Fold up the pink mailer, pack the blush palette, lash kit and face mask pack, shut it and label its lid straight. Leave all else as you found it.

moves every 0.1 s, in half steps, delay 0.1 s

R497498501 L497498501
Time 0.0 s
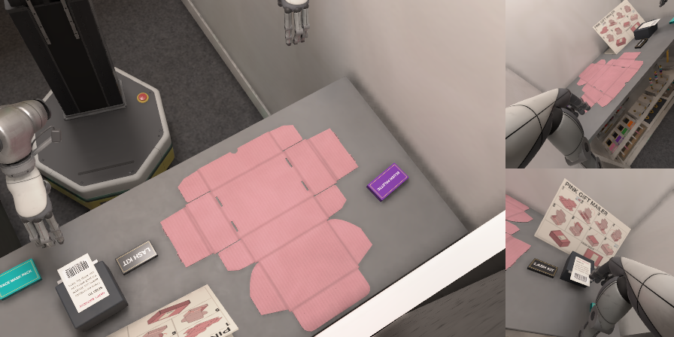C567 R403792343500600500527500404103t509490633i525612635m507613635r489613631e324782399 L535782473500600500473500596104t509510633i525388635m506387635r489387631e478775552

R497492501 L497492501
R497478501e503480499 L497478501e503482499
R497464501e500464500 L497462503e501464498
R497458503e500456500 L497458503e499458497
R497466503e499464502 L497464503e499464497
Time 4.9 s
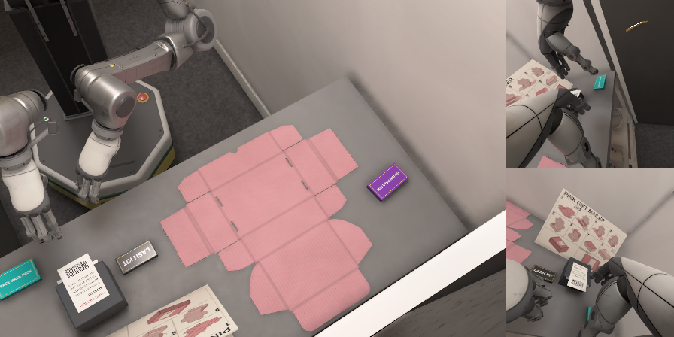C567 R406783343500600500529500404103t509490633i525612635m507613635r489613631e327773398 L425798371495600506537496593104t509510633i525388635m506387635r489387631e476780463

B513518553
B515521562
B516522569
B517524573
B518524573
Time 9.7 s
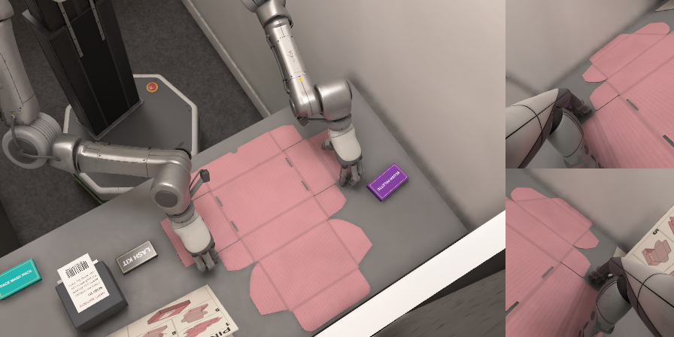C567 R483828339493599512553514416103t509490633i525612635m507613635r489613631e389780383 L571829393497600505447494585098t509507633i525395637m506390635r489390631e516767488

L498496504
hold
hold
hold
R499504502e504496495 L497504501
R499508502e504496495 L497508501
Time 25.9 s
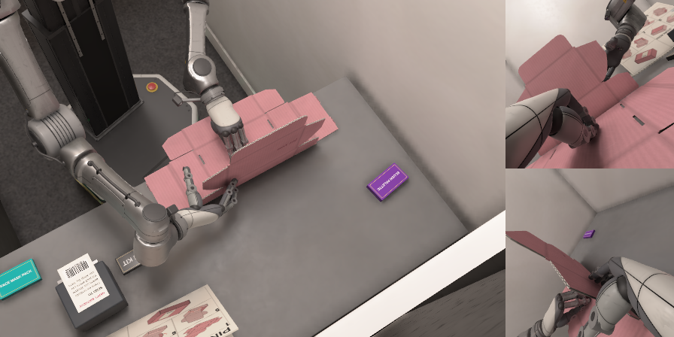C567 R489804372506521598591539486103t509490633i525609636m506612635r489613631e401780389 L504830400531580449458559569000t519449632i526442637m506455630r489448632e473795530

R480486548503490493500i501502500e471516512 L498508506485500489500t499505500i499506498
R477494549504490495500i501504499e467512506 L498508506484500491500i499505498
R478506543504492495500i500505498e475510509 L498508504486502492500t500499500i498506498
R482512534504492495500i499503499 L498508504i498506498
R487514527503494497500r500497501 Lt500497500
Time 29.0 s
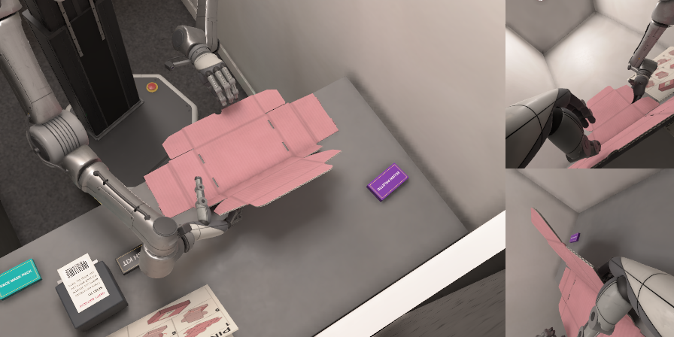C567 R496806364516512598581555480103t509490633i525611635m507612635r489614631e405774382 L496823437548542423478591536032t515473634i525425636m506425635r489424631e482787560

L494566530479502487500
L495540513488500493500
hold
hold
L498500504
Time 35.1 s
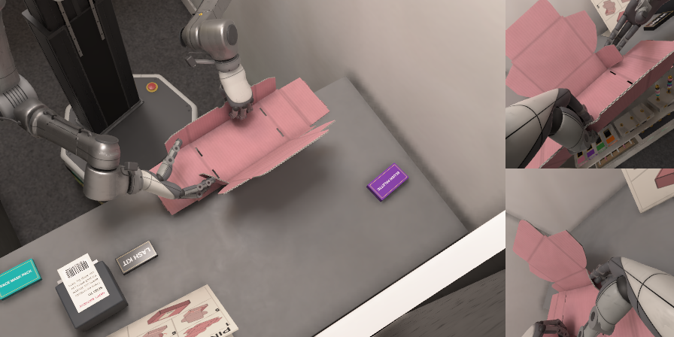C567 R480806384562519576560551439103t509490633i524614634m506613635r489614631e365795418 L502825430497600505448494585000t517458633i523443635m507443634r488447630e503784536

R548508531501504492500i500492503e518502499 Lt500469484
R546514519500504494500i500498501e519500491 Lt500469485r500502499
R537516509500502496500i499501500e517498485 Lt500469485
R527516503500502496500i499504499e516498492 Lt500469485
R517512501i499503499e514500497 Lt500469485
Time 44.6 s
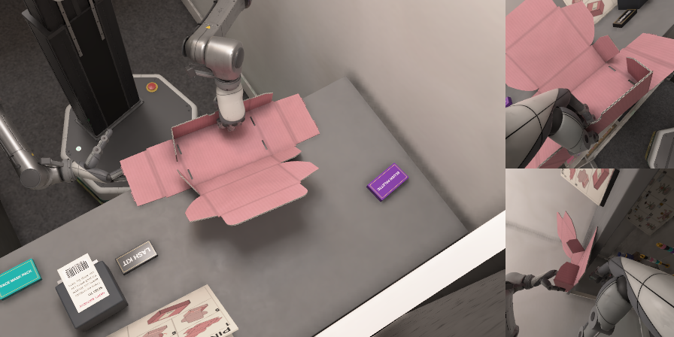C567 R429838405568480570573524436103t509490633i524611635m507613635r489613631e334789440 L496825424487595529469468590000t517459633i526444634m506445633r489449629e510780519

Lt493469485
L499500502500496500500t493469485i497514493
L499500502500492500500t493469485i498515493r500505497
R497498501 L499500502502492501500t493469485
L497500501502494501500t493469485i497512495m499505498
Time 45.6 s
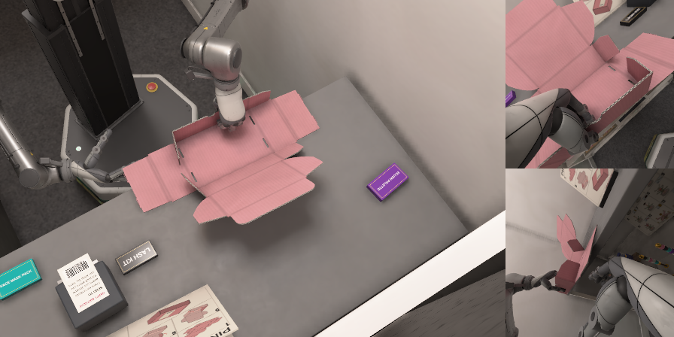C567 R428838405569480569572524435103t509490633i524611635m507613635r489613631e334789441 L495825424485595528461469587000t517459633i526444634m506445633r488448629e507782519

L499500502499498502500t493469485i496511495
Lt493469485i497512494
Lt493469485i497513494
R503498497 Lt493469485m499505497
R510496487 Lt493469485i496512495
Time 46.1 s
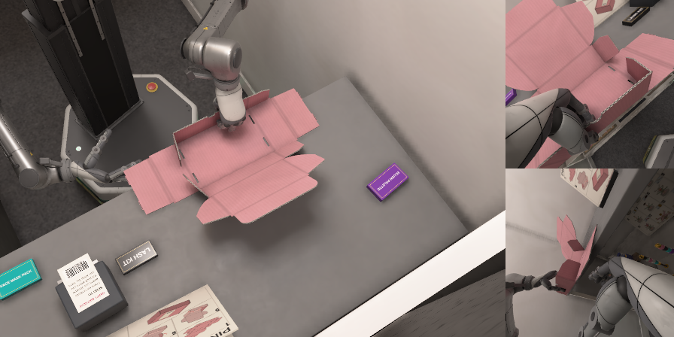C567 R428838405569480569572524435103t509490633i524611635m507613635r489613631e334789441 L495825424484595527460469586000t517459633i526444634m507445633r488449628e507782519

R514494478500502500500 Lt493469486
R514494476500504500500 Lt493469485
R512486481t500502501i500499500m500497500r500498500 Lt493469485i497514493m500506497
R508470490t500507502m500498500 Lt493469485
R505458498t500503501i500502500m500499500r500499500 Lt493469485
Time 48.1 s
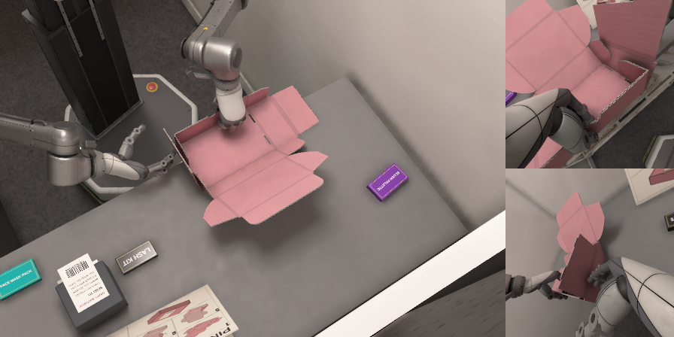C567 R455810396552523582571542444083t511502634i525602636m506601635r489603631e330780406 L495825424484595527460469586000t517459633i524444634m506445633r488450628e507782519

R538530436 Lt493469485i497515493
R534532439i500501500 Lt493469485
R535526443i500499500 Lt493469485
R538510445i500498500 Lt493469485i498516492
R541498443i501498500 Lt493469485
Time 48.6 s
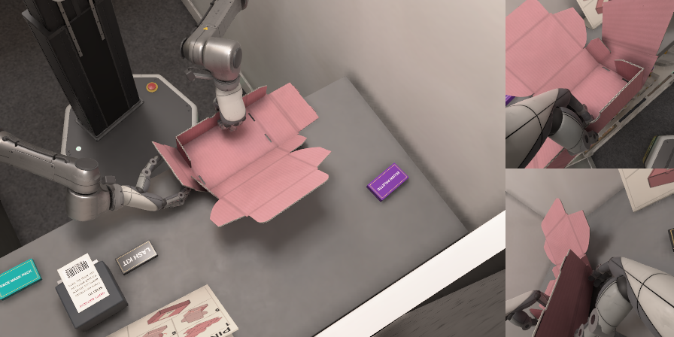C567 R466819379552522583571542444087t510500634i525606635m506602635r489603631e345782395 L495825424484595527460469586000t517459633i524443634m506445633r489451628e507782519

R541494443497500501500i501498500 Lt493469485i496514493
R542496457i500498500 Lt493468485i494508497
R545502486 Lt493468485i495509497r500503498
R541502511 Lt493469485i497515493
R529496523i500499501 Lt493470485i496517492
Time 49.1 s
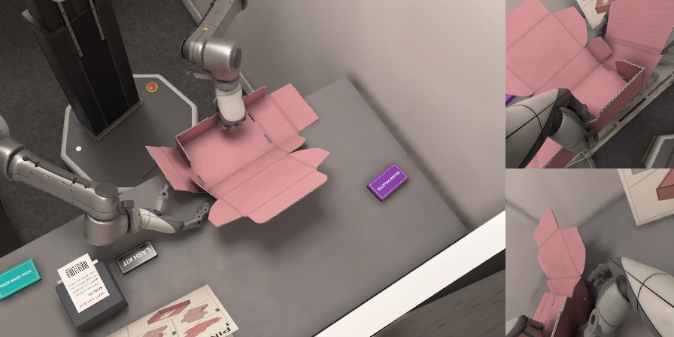C567 R478819366551523583572542444086t510500634i525603635m506602635r489603631e359781386 L495825424484595527460469586000t517458633i525442635m506445633r489450628e507782519

R516486524t500503500i500497501m500498500r500497500 Lt493470485r500502499
R503476523t500507501i500494501 Lt493469485
R495472522t500517501i499489501m500495500r500496500 Lt493469485i498517491
R493474523t501531498i499480500m500491499 Lt493469485i498518491
R493476523t502538494i499477498m500488499r500496500 Lt493469485
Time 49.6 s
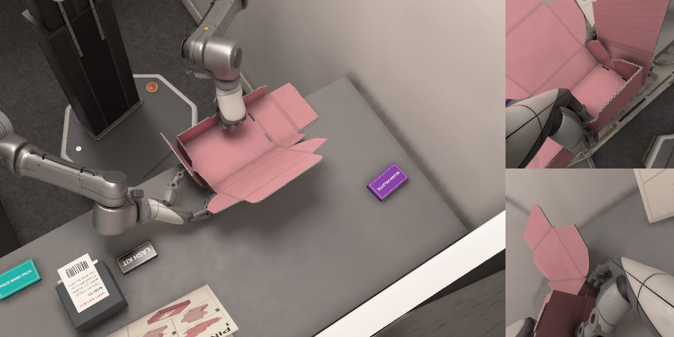C567 R481815372552523582571542444076t511506635i525598636m506599635r489600631e359781387 L495825424484595527460469586000t517458633i523443634m506445633r489450627e507782519

R494478524t501526495i499483498r500495500 Lt493469485i498517492
R494482524t498510497i500492499m500497500 Lt493469485i497515493
R495488522t496490502i500503501m500502501 Lt493469485i495513495
R495492522t496483503i501503501m500497501r500492500 Lt493467484i494509496
R496494524t496477503i501507501m500499501r500494500 Lt493467484i496513494r500501500
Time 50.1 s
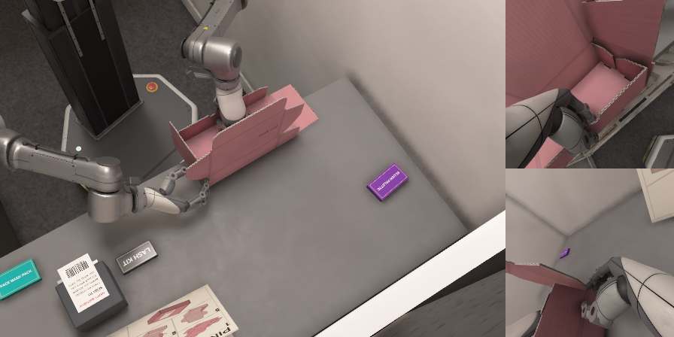C567 R479810376552524582571542443032t517537631i524580635m506589635r489594631e355782389 L495825424484595527459469586000t517460633i527444634m506446632r489451627e507782519

R500498526t496478501i501510500m500499500r500499500 Lt493467485i497515493
R511502526t498487500i501511500m500500499 Lt493467485i496514494
R520506526t499495500i501506500 Lt493467484i496512494
R524506525i500500499m500497500 Lt493467484i496513494
R521510526i500498500m500494500r500494501 Lt493466484i497515493r500497502
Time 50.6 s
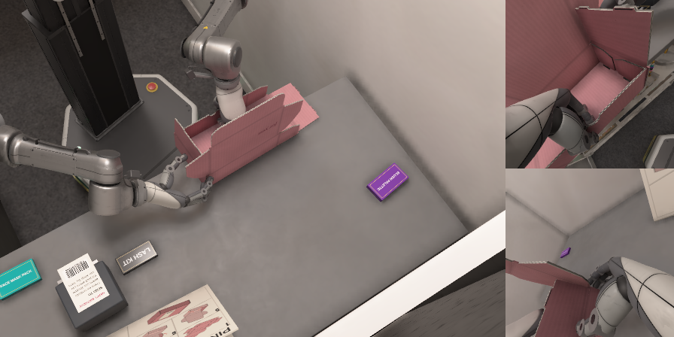C567 R480810379553525581570541442068t512510634i525593636m507596635r488596631e355783391 L496826425484595527460469586000t517460634i524445634m506447632r489451627e507782520

R515516526m499492500r500492501 Lt493465484i497514494r500497502
R510522524m499490500r500491501 Lt505463482i497516492
R508526523i500498500m499489500r501490501 Lt505462482i495515492
R505524524m499489500r500490502 Lt505462482r500501500
Rm499490500r499490502 Lt505463482i499515492
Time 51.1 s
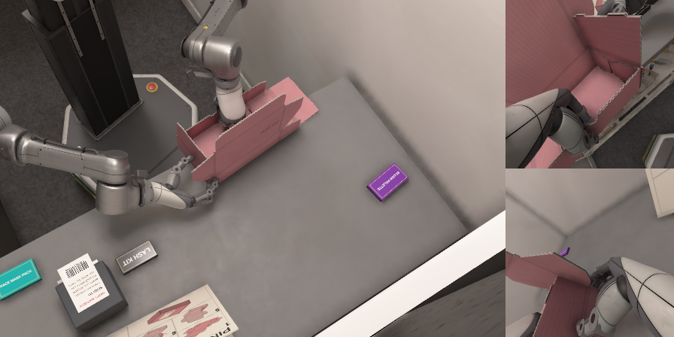C567 R483814380554525581570540441066t512510634i525591636m507595635r490596630e358784392 L495826425484595527460468586000t517461634i522446634m506449631r489449629e507782520

R504510521m499491500r498490502 Lt505462482i495514493
Rr498490501 Lt505462482m500501500
Lt505462482
R503506519t500498500i500502500m498495499r497493501 Lt505462482
R506504507m498496499r497494502 Lt505462482
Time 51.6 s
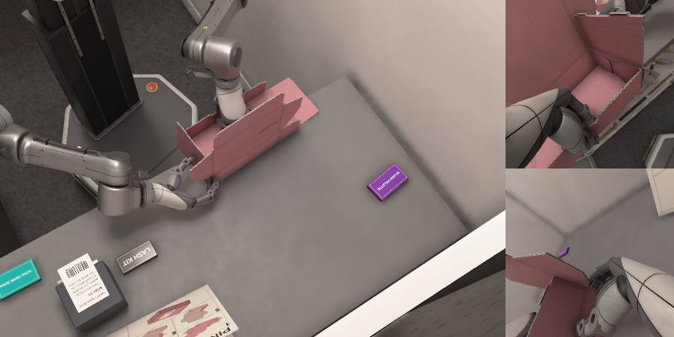C567 R484815380554526580570539441064t512510634i525591635m507590636r490592631e358784393 L496826425485595527459469586000t516462634i527447634m506450631r489450629e507782520

R509502499509488504500t500497500i500503500m498498500r497496502 Lt505462482
R513498501511476505500t499496500i500504500m499502500r498500502 Lt505462482
R513490505513472505500t500498500i500502500 Lt505462482
R508480508514484508500t499497500i500505500m501508500r499503500 Lt504464482i494515492m500504498
R504476512513494510500t500499500i500502500r500503499 Lt504464483
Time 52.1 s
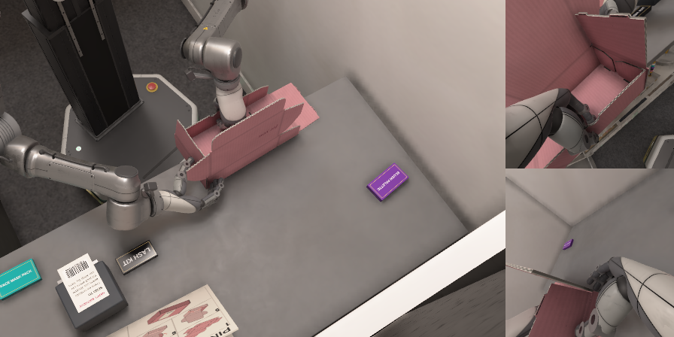C567 R486814379540521589576545454071t511505634i525595635m505591635r487593633e365781385 L496825424484595527459469586000t517461634i527446634m506447632r489450629e507782519

R502474516512498507500t499496500i500505500m501508500r500505499 Lt504464483
R503478514510498506500t499493500i500507500m501509500r501508499 L497498501502502501500t504465483m500505497
Rt498489499i500510500m500510500r501510499 Lt504465483m500506497r500501500
Rt498488498m500510500r501510499 Lt504465483
Rt499491498i500505500r501510499 Lt504465483
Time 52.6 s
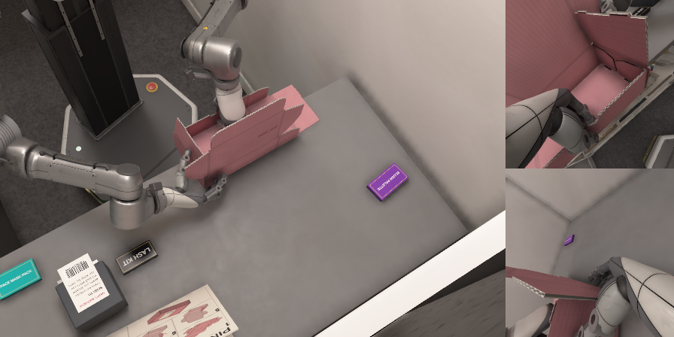C567 R486810381538516591574553460095t509494633i525606636m506605635r488606631e366779382 L495825424484595527460469586000t517460634i526445634m506447632r489450629e507782519

Rr501504500 Lt504465483
Rr501500500 L498500504t504465483m499507496
Rt500501500 Lt504465483
R500498504500502500500r500498500 Lt504465483
R500496504500508500500t500503501 Lt504466483
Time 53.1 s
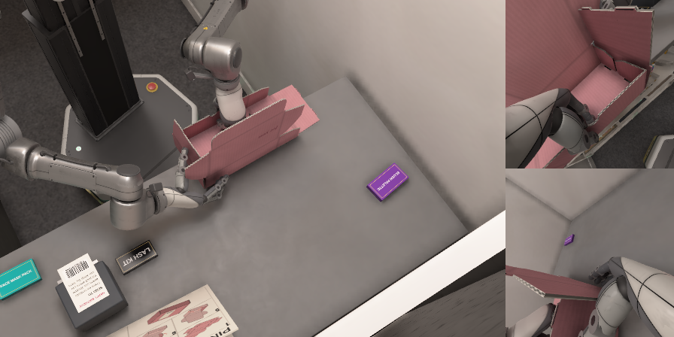C567 R486810381538516591575553460103t508487632i525610636m506610635r489611631e367779382 L495825424484595527460469586000t517460634i526445634m506447632r489450629e507782519

R502496510498514499500t500504501 Lt504466483
R504498517493518497500t501505502 Lt504466483
R505502524487522495500t501506502 Lt504466483
R504506528482524490500t501506502 Lt503466484
R502510527479522489500t500504501i500498500m500497500r500497500 Lt503466484
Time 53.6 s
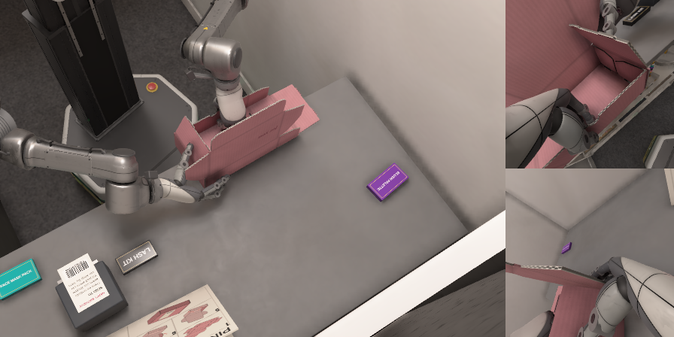C567 R488810384552520583569548446101t509492633i525610636m506610635r489610631e362783388 L495825424484595527460469586000t517460634i526445634m506447632r489450629e507782519

R500516520479514489500t500508502i499497501m500498500 Lt503466484
R502518512482504490500t500517502i499492502m500495500r500495500 Lt503466484m500507496
R501518503487496495500t501530501i499485502m500492500r500496500 Lt503466484
R500516494493490497500t501529501i499485502 Lt503466484
R501512487500488500500t501533497i499484500m500491500r500497500 Lt503466484
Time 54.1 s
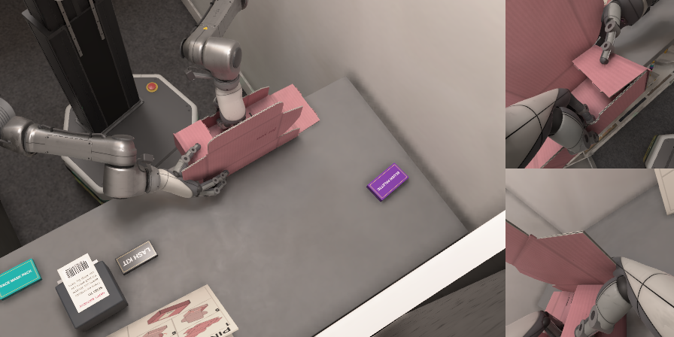C567 R488814386557527577569534437074t512509636i524597638m506603635r489605631e358787397 L495825424485595527460469586000t517460634i526445634m506446632r489450629e507782519

R499510487505488504500t500527495i499486499m500492500r500497500 Lt503466484m499508496
R499510487505486504500t500523494i499486498m500492500r500497501 Lt503466484
R498510484505486504500t499516494i500488498m500491499r500497501 Lt503466484
R496508483508488508500t497500498i500494498m500495499r500495500 Lt503467484
R496506488508492508500t496483501i500503499m500499500r500492500 Lt503467484
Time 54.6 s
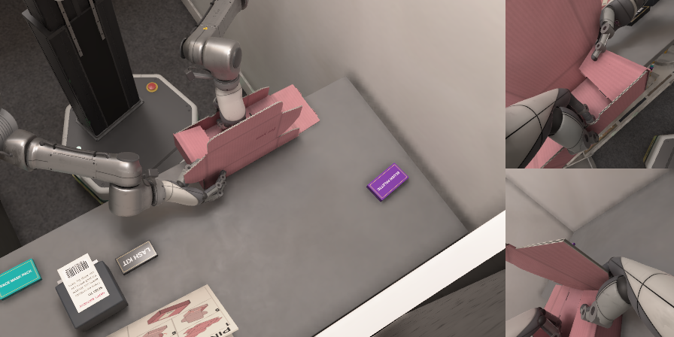C567 R489816383547524585575539447035t516535632i524584637m506590635r489600632e363782388 L495825424485595527460469586000t517460634i526445634m505447632r489450629e507782519

Rt496476502i500507499m500502501r500492500 Lt503467484
Rt496477501i500507499 Lt502467484
R497500503500498500500t497482500 Lt502467484
Rt498488499 Lt502467484m501508495
Lt502467484
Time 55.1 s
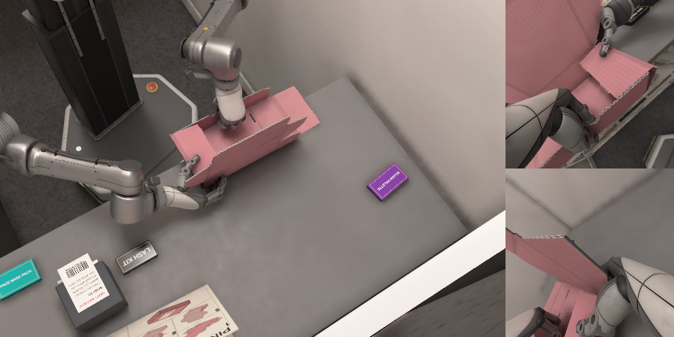C567 R488816382544522587576542450066t512508634i525591635m506591636r489592632e365781385 L495825424485595527460469586000t517460634i526445634m505447632r489449630e507782519

Ri500499501 Lt502467484
Rt500506501i500496501m500498500 Lt502467484
R498502504498500499500t501519500i500490500m500495499 Lt502467484
R498502510498506499500t502531497i499484498m500492498r500494500 Lt502467484
R500502515498514499500t502535495i499484497m500490498 Lt502467484i495515492m498510494
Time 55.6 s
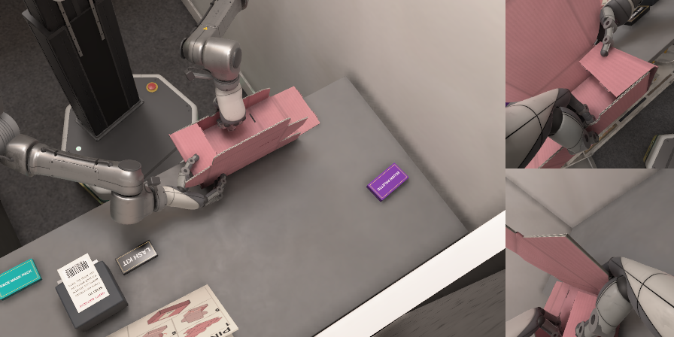C567 R488816382545523586575542450064t512508634i525587636m506590635r489592632e365781385 L495825424485595527460469586000t517460634i526445634m507446632r489449630e507782519

R501504518496516498500t501523498i499491499m500495500r500496500e484512524 Lt502467484
R501506518496514498500t500517498i500493499m500493500 Lt502467484i494514493
Rt498505499i500496500m500493500 Lt502466484i492512495m502506497
Rt496498500i501498500m500493500 Lt502466484i494513494r500499500
Rt496496501i500500501m500494500 Lt502466484i498516492
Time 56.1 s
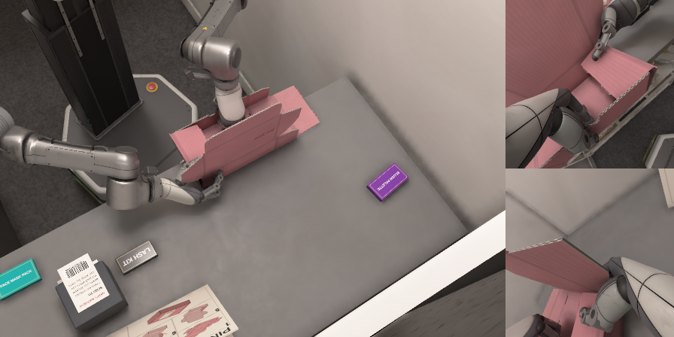C567 R489816383555524580570541441035t515529633i524577634m507583635r489588632e360783390 L495826424485595528460469586000t517460634i523446634m505447631r489450630e507782519

Rt496495501i500502501m500496500 Lt502466484m500508496r500501500
R500500511t497497500m500497500 Lt501466484i498515492m500508495r500502499
R501492509502490501500t500501500i500499500m500499500 Lt501466484i497513493
R500484506504484502500t500502499i500499499m500501500r500501500 Lt501465484i496511494r500501500
R490478498504486502500t500501500 Lt502465483i494509495
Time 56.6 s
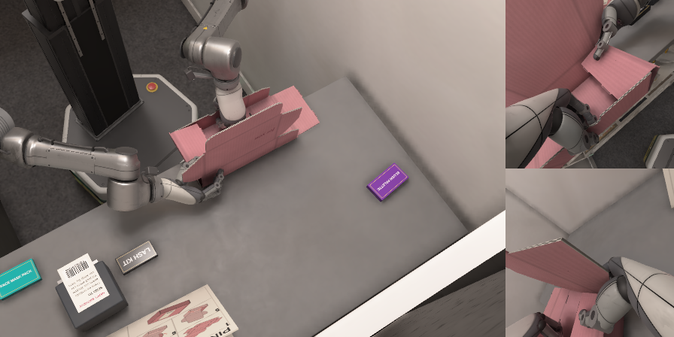C567 R489815384552523582572541443039t515526633i525578635m507584635r489588632e361782389 L496825424485595527460469586000t517461634i528447633m508448631r489450629e507782519

R479476493i500499499r500501500 Lt502465483
R484490498t500499500i500499500m500499500 Lt501466484i496512494r500499500
R496508505t500497500i500501500m500501500r500503500 Lt501466484i497513494m497510495
R504516510t498490500i500507500m500505499r500507500 Lt501466484i497512494r500501499
R506518511t497482500i500512500m499510499r500510500 Lt501466484m499509495r500504498
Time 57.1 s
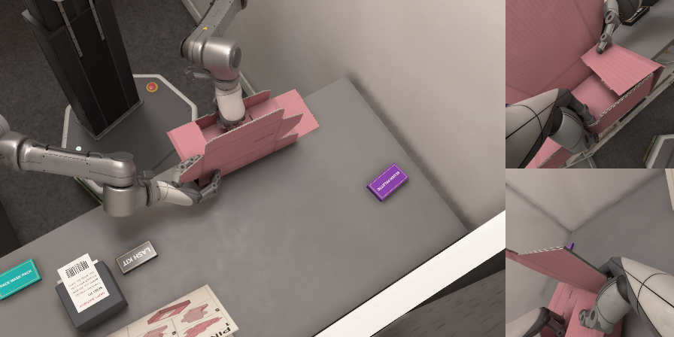C567 R486813383549522585574542447044t514525633i525582635m507588636r489592632e360780385 L495825424485595527460469586000t517460634i525446633m504447631r489448630e507782519

R504516510t497480500i499513500m499510499 Lt501466484i497513494m503507496
R503512508t497483500i499511500m499508500 Lt501466484r501502499
R502506505t498489500r500500499 Lt501467484m501508495
Rt500498500i500499500m500499500r500499500 Lt501467484i496512494
Rt500500501i501496500m500495500r500496500 Lt501467484m498510494
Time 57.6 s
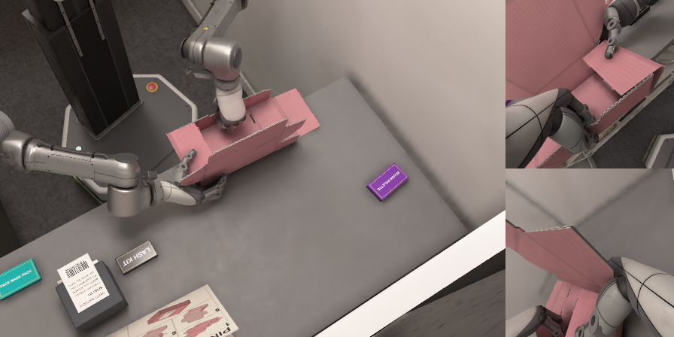C567 R487816384548522585574542448081t511502633i524598635m506600635r489600631e361781386 L495825424485595527460469586000t517460634i526446634m508446632r489449630e507782519

Rt500501500i501495500r500495500 Lt501467484
Rt500503501i500498501m500500501r500495500 Lt501467485
R498502504498502499500t500505500i500498500m500499500 Lt501467485i498513494
R497500507496510498500t500502500i499500500m500500499r500500501 Lt500467485
R497498512496518498500t500499500i500502500m500500499r500502500 Lt500467484i497512494
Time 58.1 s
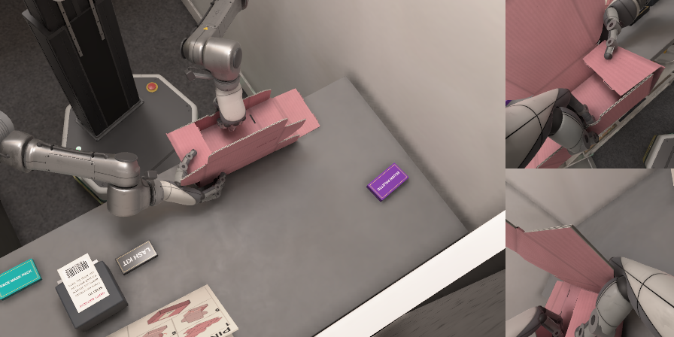C567 R487816384549523584573542446076t511503634i525593635m506597635r489596631e361781386 L495826424484595527460469586000t517460634i526446634m506447631r489449630e507782519

R498496516496522498500m500502500r500502500 Lt500466484i495509496
R499496519496522498500 Lt501466484
R499496517496522498500 Lt500467485i496511495
R498494514497520497500m500499500 Lt500467485i497512494
R500496511499512497500 Lt500467485
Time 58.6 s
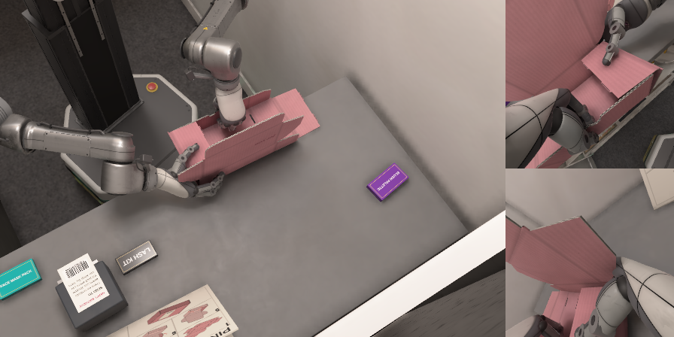C567 R487816387564525573562540432079t511502634i525596636m506599635r489600631e356787399 L495825424485595527460469586000t517461634i524446634m506447631r489449630e507782519

Rr500498500 Lt500467485i498513494
Rr500497500 Lt500467485
Lt500467484i498512494
Lt499476490i498508496m500507496
R500502504r500497500 Lt500493498i499502499m500502499r500501500
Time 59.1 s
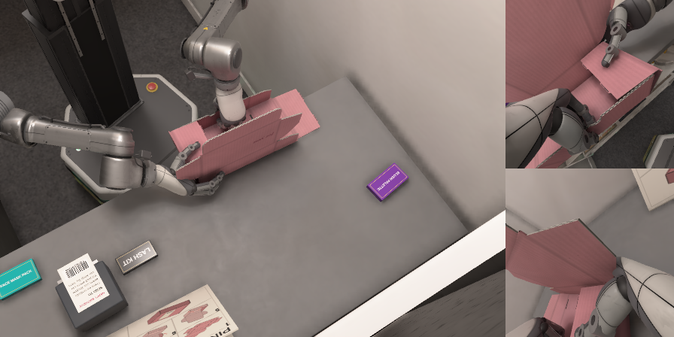C567 R487815387567524570560539430079t511502634i525596636m506598635r489600631e356789404 L495825424484595527460469586000t517461634i526447634m506447631r489449630e507782519

R500506504 L497498501498500499500t500501500i499500500m499500500r500499500
Rr500497501 L496494505488496493500i499499500m499499500
Rr500497501 L497486507479494487500i500499500m500498500r500498500
L495478507478494486500t500499499i500498500m500498500r500498500e491506531
L497474503479494487500t500501499i500496500m500496500r500496500
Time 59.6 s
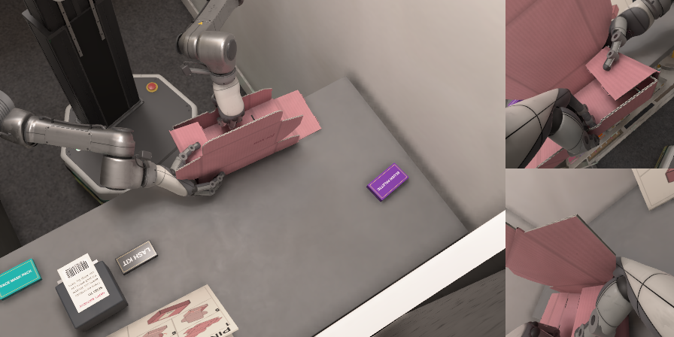C567 R487816387567525570560539430079t511501634i525596636m506598635r489599632e356789404 L495824424490598517456480588002t516464634i525445634m506446631r489447630e505783523

L500472500481494488500t499505499i500490501m500491502r500491501
R499500502r499496500 L500466500483496489500t499508499i500486501m501486503r500483501
L497446497t498510499i500485501m501484503r500486501
L494434493497502497500t500502500i500496501m500495502r500493501
L492448488502514496500t500501500i500497501m500496501r500495501
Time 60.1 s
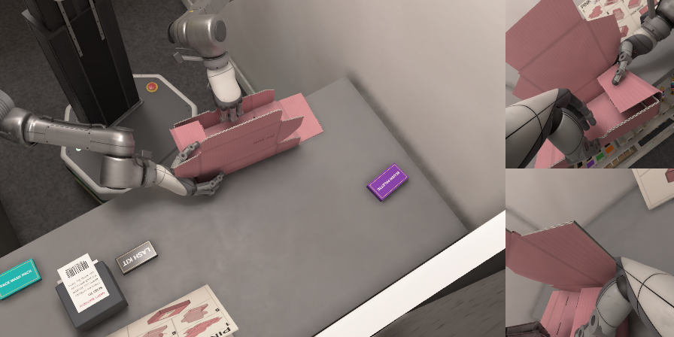C567 R487816387567525570559539430080t510500634i525596636m506598635r489598631e356789404 L495813423499600503452497588030t514475633i525429635m507429634r489431631e503784528

Rt500503500 L489470485502528494500t500501501i500496501m500496501r499493500
L490480483502534494500t499505500i500491500m500491500r499490500
Rr500498500 L489482485502534494500t499508500i500489500m500489500r500489500
Rt501504500 L487482484502534494500t498509500i500489500m500489500r500489500
L487482484500534494500t499509500i500490500m500490500r500490500e541470480
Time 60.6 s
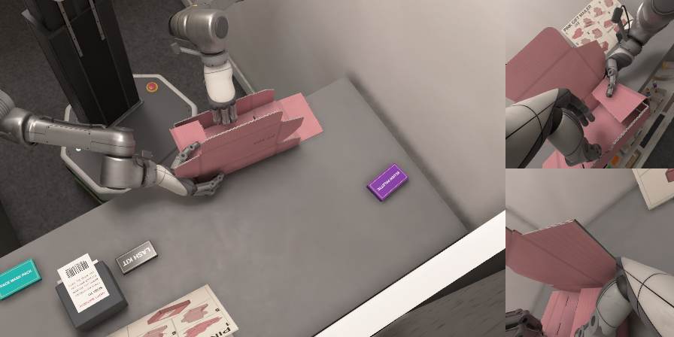C567 R487816387567525570559539430080t510500633i525596636m506598635r489598631e356789404 L493805419505600504477497597045t514480634i525419636m507419635r489418631e511779522

L486484486500534494500
L486484486502534494500
L485484485502534494500t500501500
L483486484502534494500
L483486484502534496500
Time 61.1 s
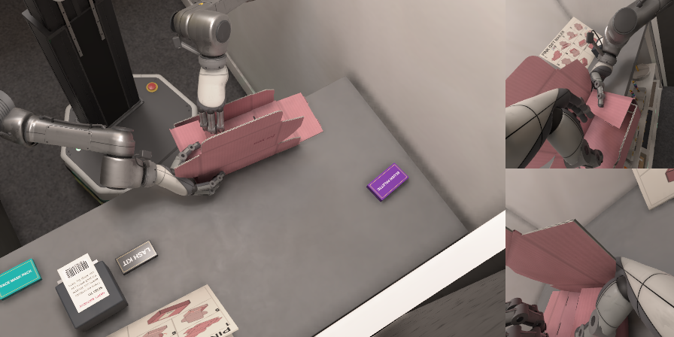C567 R487816387567525570559539430079t511502633i525596636m506598635r489599631e356789404 L489801414513599503509495599060t512488634i525411636m507411635r488410631e521772515

Rt500502501 L482486486500534496500
L481488488500534494500
Rr499498501 L479490487502534494500
L477492488502534494500
L476494490502534494500
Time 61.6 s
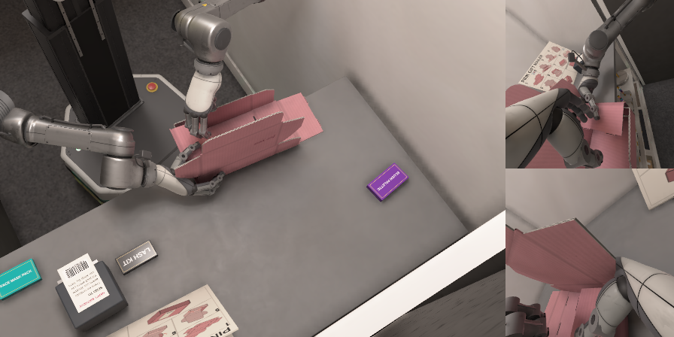C567 R487816387567524570559539430079t511502634i525596636m506598635r489599632e356789404 L485799409519598500540492591060t512488634i525411636m507411635r488410631e527764508

Ri500502500r500501500 L475496492500534494500
Rt500505500i500499500m500499500 L474498494500534494500
Rt500510500i500496500m500497500 L474498494502534496500
Rt500516500i499491500m500495500r500499500 L474502495502532494500
Rt500513500 L474504495502532494500
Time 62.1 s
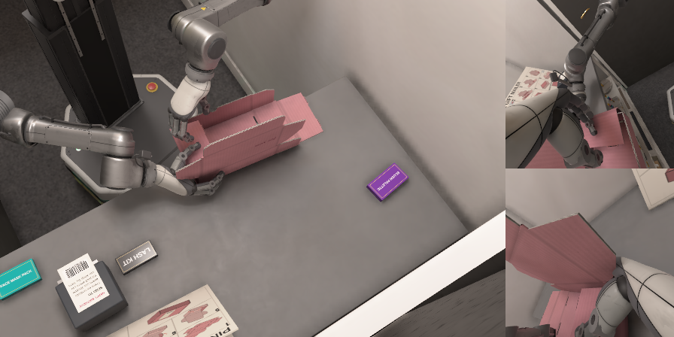C567 R487816387567524570559539430075t511505634i525594636m506598635r489601632e356789404 L478798406524597494567488573060t512488634i525411636m507411635r488410631e531757500

Rt500509500i500494500m500494500 L476506496502534494500
Rt500505500i500496500m500494500 L476508496500534494500
Rt500503500 L473514497500532494500
Rt500502500 L470528494502524496500
Rt500501500i501500500r500501500 L470540494501516498500
